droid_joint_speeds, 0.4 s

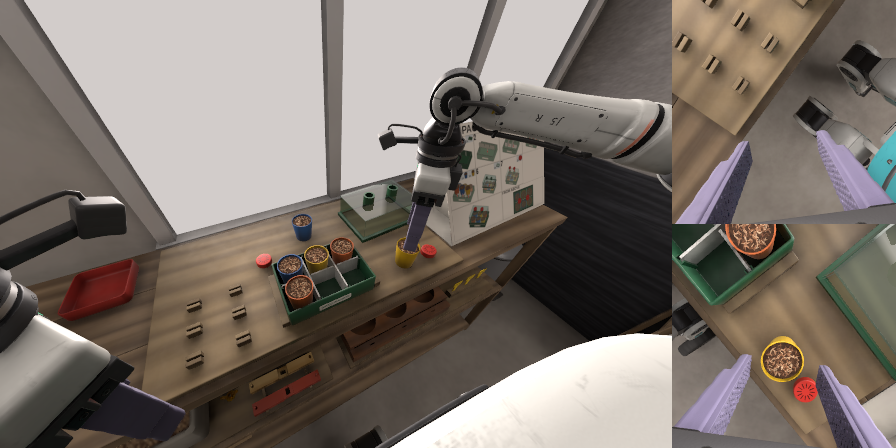R joints 109 67 -98 113 -79 96 -2, 404 -321 913, 0 0 -100, 74 -67 0, 70. L joints 117 43 -89 135 -63 89 49, 274 136 950, 0 0 -100, -67 -74 0, 70. Torso joints 268. Base. Camera 147 -33 1244, 69 -29 -66, -39 -92 0

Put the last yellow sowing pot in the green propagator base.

[-0.05, 0.02, -0.02, 0.03, -0.05, -0.06, 0.01, 0.45, 0.00, 0.01, 0.00, 0.00, 0.00, 0.00, 0.00, 0.45, 0.000, 0.000, 0.000, 0.000]
